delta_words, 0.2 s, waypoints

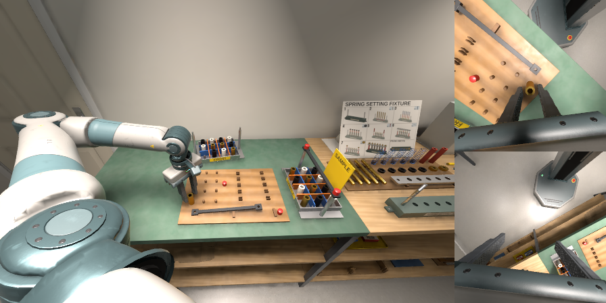R 455 271 61, 0 100 0, -80 0 60, 128. L -147 539 396, 0 100 0, -63 0 -77, 38. Base. Head 37 39. Camera 601, 0 63 78, 100 0 0

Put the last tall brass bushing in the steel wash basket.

R tipaway 0 L down 2 tipaway 0 B500500500
